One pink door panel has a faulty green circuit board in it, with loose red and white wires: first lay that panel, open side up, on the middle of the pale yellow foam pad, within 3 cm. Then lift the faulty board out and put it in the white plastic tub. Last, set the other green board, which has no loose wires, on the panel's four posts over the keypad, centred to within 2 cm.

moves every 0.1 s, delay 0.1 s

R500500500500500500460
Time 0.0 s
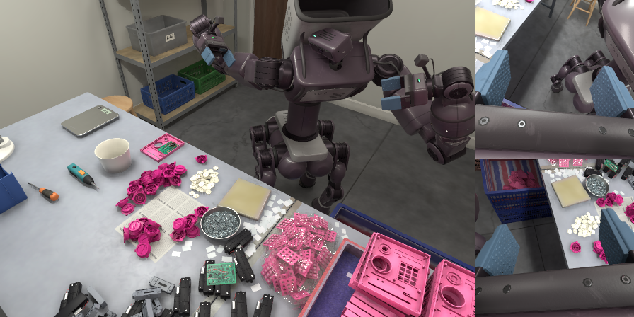C540 R484614518546546424431464437094e482653612 L608614457413537534532490594094e687671464

R496505500500503499460
R490512499501507498460
R483520499502511496500
R477526499503514495460
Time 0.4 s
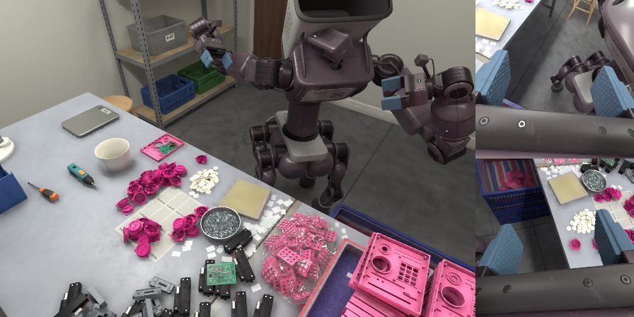C540 R482618517542545422427466441077e484655612 L608614457413537534532490594094e687671464

R475529499504517494460
R474529499504518494469
R474529499504518494500
R474529499504518494500
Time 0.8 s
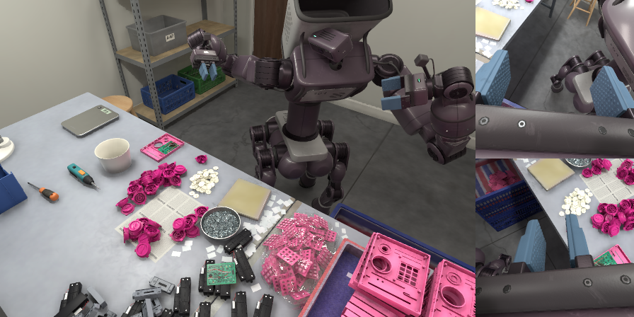C540 R471630517527547416412476459024e492660615 L608614457413537534532490594094e687671464

R476528499504519494500
R477527500504519494500e514507502
R477526500503519494500e509516496
R477526500503518493500e505523492
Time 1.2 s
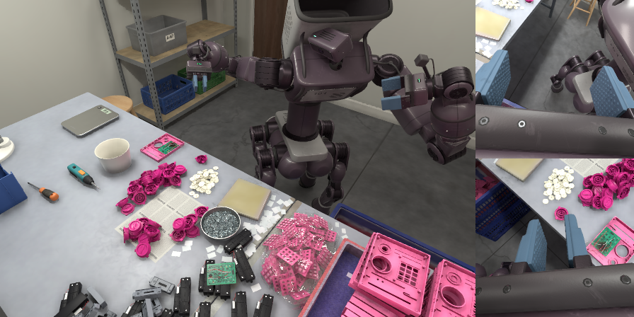C540 R461642516509550414402487483024e499663617 L608614457413537534532490594094e687671464

R478525500503518493500e504517493
R479524500504518494500e505508498
R480523501504519494500e506504500
R481522501503519494500e506502501
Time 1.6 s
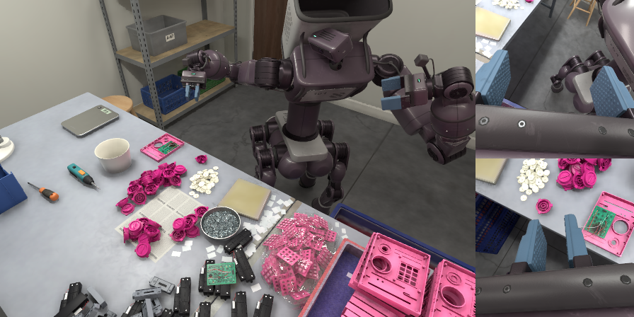C540 R451654516489555417401498512024e502670614 L608614457413537534532490594094e687671463

R481521500503518494500e502502500
R482521501503518494500e500501499
R483521501503518494500
R484520501503518494500
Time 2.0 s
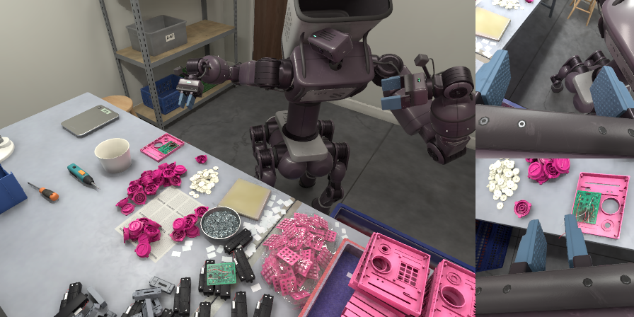C540 R444663516474560424407506537024e502671614 L608614457413537534532490594094e687671464

R484518501503518493500
R484518501503518493500
R486518501503518494500
R487517502503519494500
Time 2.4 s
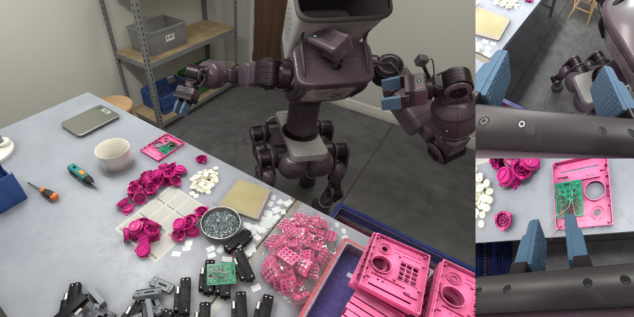C540 R438670516463565434419512557024e500672613 L608614457413537534532490594094e687671464

R487516502502519494500
R487515502502518494500
R488515502503518493500e487512488
R489514502503518493500e485510488
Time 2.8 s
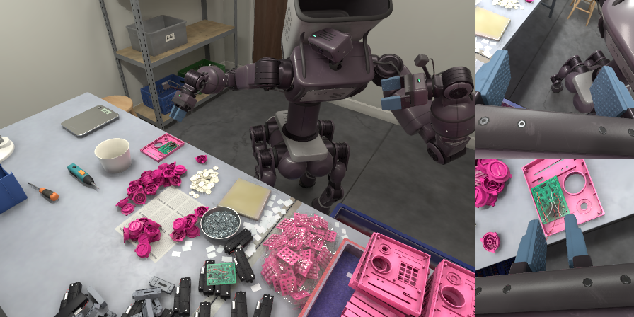C540 R432676517453571448438516577024e497676610 L608614457413537534532490594094e687671464

R490513501502518494500e487509488
R491513502503518494500
R492512502503518493500
R492512502503518493500
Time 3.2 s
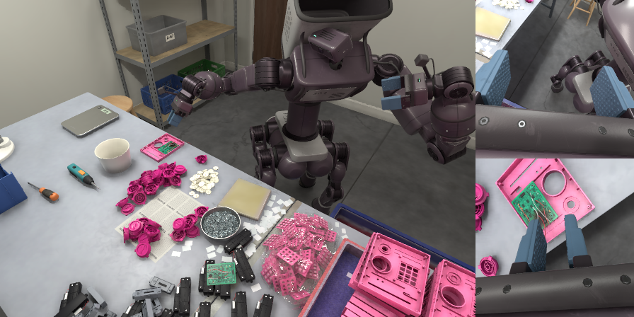C540 R428682518449578464462517591024e491680605 L608614457413537534532490594094e687671464

R493511501502518494500
R493510501502518494500
R494509502502518494500
R495509501503518493500
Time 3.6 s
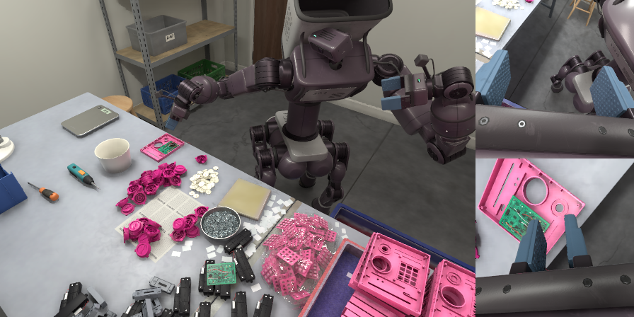C540 R425687518449584480489517598024e485682599 L608614457413537534532490594094e687671464

R496509502503518493500e481489495
R496507501502518494500e478476501
R497506502502518494500e477470504
R498506501502518493500e476468501
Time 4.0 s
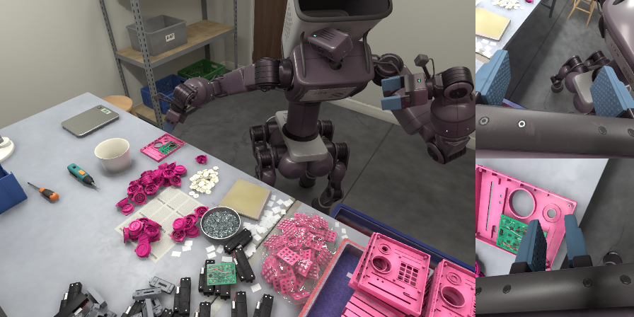C540 R423691519455589498520512597024e475675596 L608614457413537534532490594094e687671464

R498506501502518493500e477468499
R499504501502517494500e478468497
R500504501503517494500e480473495
R500503500502517494500e482477493
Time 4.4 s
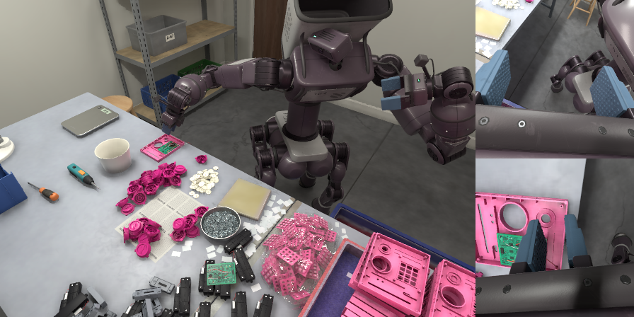C540 R423693519464593511543506590024e468665596 L608614457413537534532490594094e687671463

R500502501501514494500e486482494
R500502501501511496500e490486495
R501501500501507498500
hold
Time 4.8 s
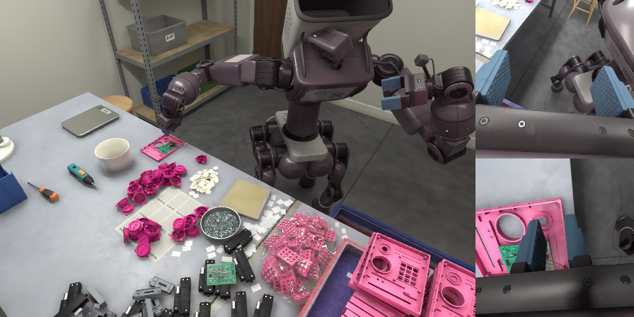C540 R423694520473594519560501580024e461657594 L608614457413537534532490594094e687671464

R500500500
hold
hold
R502507500e500495502
